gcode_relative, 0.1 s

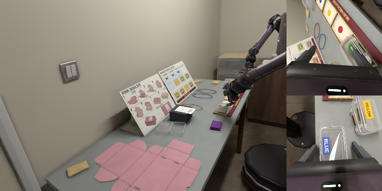R 267 -354 35, 20 47 -86, 97 -23 10, 102. L 443 201 104, 27 -74 -62, -21 58 -79, 110. Base. Camera 504 1422 605, 38 -85 -36, -92 -37 -11

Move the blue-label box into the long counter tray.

T1 G91 G1 X-0.2 Y-0.7 Z-0.4 A-0.4 B-0.3 C0.2 S62.5
T2 G91 G1 X-0.2 Y-0.8 Z-3.8
